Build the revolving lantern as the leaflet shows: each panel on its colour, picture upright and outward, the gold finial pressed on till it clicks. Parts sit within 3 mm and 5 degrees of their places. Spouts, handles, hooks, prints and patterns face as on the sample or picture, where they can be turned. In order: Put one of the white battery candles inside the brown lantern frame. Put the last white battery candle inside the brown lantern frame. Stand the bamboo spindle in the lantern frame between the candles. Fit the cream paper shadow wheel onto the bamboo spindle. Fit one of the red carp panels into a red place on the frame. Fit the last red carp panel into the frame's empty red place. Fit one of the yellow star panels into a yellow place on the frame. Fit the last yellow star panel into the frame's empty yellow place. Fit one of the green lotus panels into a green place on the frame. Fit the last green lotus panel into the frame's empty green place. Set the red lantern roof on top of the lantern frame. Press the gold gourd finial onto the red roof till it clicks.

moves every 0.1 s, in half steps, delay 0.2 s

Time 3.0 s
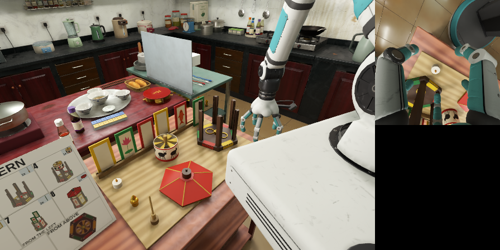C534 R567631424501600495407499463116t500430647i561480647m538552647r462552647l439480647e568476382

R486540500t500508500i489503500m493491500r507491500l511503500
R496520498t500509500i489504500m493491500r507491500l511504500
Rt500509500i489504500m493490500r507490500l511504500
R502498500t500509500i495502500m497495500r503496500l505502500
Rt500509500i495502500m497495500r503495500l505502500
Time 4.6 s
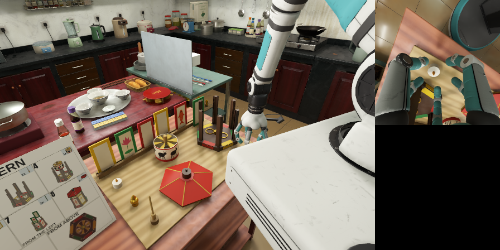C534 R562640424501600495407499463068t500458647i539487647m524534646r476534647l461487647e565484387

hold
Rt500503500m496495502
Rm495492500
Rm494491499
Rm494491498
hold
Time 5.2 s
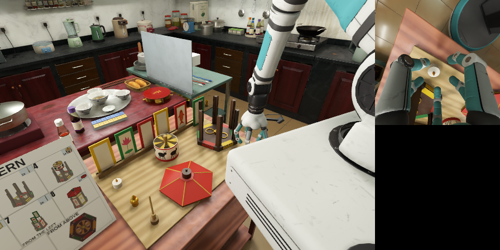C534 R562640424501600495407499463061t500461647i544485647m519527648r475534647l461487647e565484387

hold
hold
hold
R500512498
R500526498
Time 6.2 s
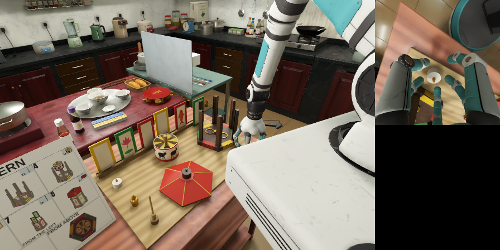C534 R562649424501600495407499463055t500461647i544485647m514520647r475534647l461487647e565491391

hold
hold
Rm498497500r503495500l505502500
hold
Rm498497500r503496500
Rm498497500l505502500
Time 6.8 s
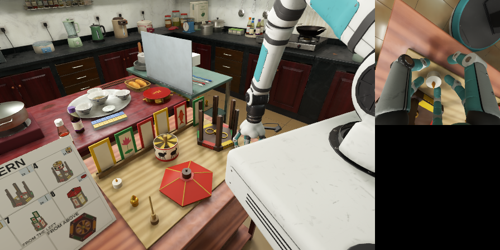C534 R562651424501600495407499463051t500461647i544485647m513518647r477531647l464488647e565493391

Rm498497500
Rm498497500
Rm498497500
Rm498497500
Rm498497500
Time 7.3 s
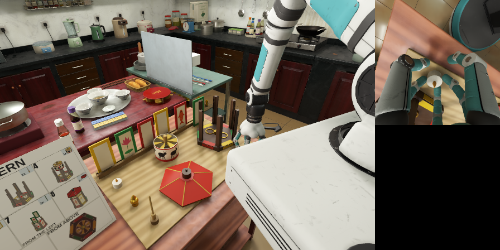C534 R562651424501600495407499463047t500461647i544485647m511514647r478530647l469490647e565493391

Rm498497500
Rm497497500
Rl501500499
R502496500m497498500
R502480500m496498500
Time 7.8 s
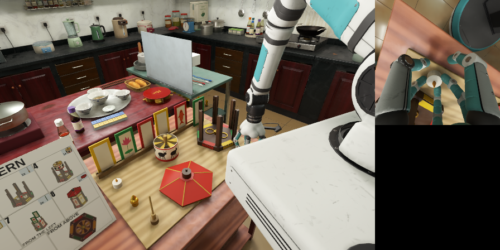C534 R562651424501600495407499463045t500461647i544485647m509512648r478530647l468490647e565493391

R500460498500498500500m496497499l502501499
R500434498
R500414498502498502500m496497498l504502499
R500394500502496502500
R500380500502494502500
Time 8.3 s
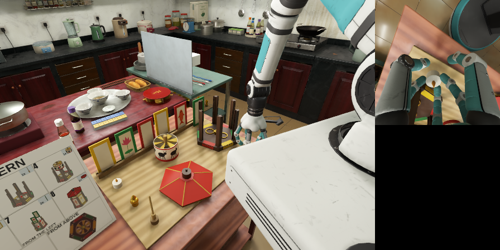C534 R562638424500600496408499462044t500461647i544485647m508511649r478530647l468489647e565482386

R498374500502494502500
R494376502502496502500
R476386518502496502500
R455406539502494502500
R431446559502494502500
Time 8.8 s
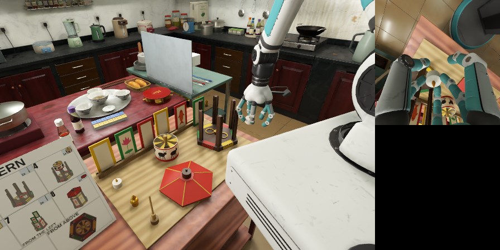C534 R559606426499600499410498457044t500461647i544485647m507511649r478530647l468489647e566460368

R414482574504494504500
R406502578504494504500
R408508578
R412514574502496502500
R421522566504494502500
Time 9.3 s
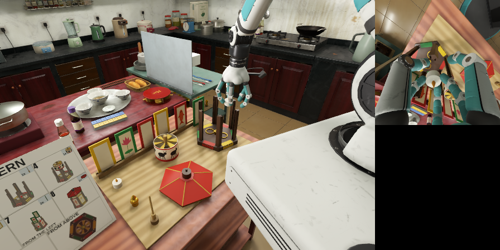C534 R537600446497600501412498453044t500461647i544485647m507511649r478530647l468489647e556467373

R451544541
R482566516
R500576502
R504576500
R504576500502500502500
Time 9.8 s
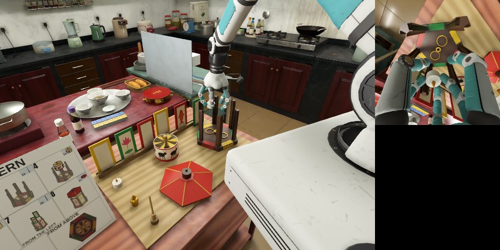C534 R525614455496600502413498450044t500461647i544485647m507511649r478530647l468489647e549481382

R504576498
R502574498
R502572498
R502558498
R502540498
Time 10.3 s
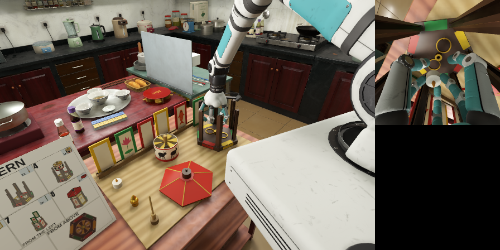C534 R525634456496600503413498450044t500461647i544485647m507511649r478530647l468489647e548495389

R502518500
R502504498
hold
hold
R502508500
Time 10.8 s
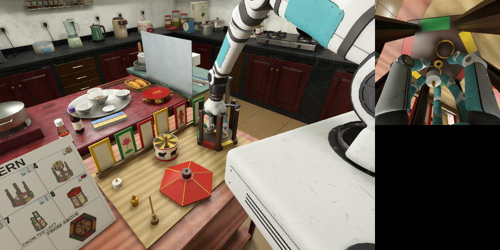C534 R525640456496600503413498450044t500461647i544485647m507511649r478530647l468489647e547500390

R502518500
R502518500
R500512502
R500512498
R502510498
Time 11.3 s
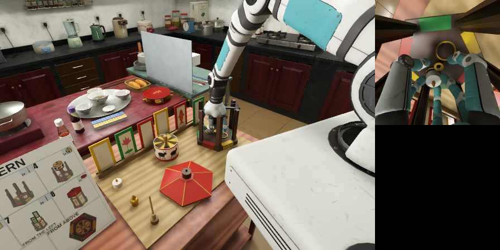C534 R525644456496600503413498450044t500461647i544485647m507511649r478530647l468489647e547503391

R502504500
hold
hold
R502498498m502503501r497504500l496499500
Rm502503500l497499499
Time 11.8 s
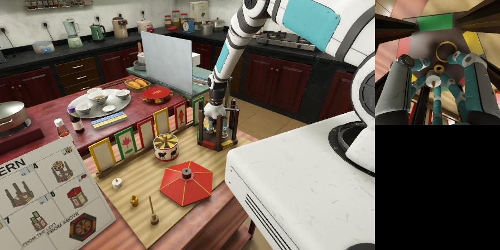C534 R525645456496600503413498450043t500461647i544485647m507511649r478530647l468489647e547504392

Rl497499499
Rm502503500r498502500l496499500
Rm502503500
Rm502503500
Rm502503500
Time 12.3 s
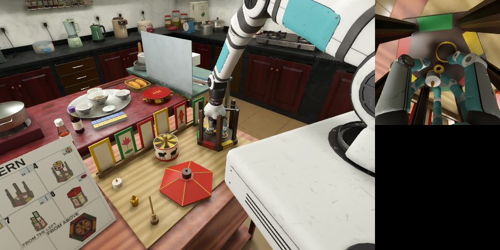C534 R525646456496600503413498450050t500461647i544485647m510514649r475534647l463488646e547504392

Rm503503500l499500500
hold
Rm503503500l499500500
Rm502503500
Rm502503500
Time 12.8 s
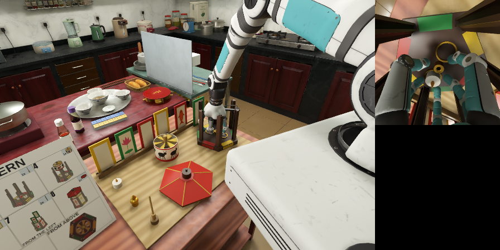C534 R525646456496600503413498450053t500461647i544485647m513518649r475534647l462488647e547504392

R502496498m501501498
R502478498m500500498
R502456498
R502430500
R502414498
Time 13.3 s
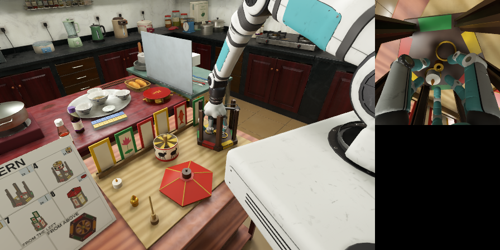C534 R525641456496600503413498450055t500461647i544485647m514520647r475534647l461488647e547500391

R502404498
R502402498
R500400500
R496404496
R474414477498506500500
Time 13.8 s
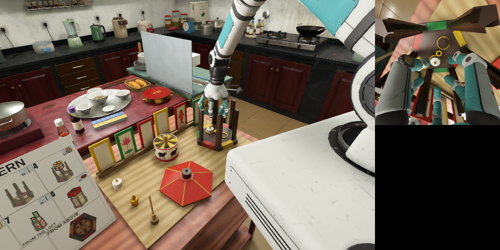C534 R525616456496600503413498450055t500461647i544485647m514520647r475534647l461488647e549483383

R447426455498510500500
R421446436498514498500
R408464426498518498500
R402484422498518500500
R402500420498518500500
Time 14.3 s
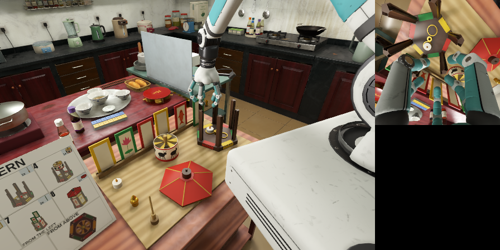C534 R509599443497600503408498460055t500461647i544485647m514520647r475534647l461488647e543470371

R404520422498518500500
R406536426498518500500
R410548426498518500500
R410550426498518500500
R412552428498518502500
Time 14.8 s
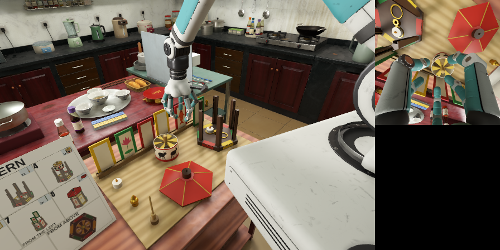C534 R482606423498600502403499476055t500461647i544485647m514520647r475534647l461488647e529471364

R412550428498518502500
R412550428498518500500
R410550428500518500500
R410552428500518500500
R410550428498518500500
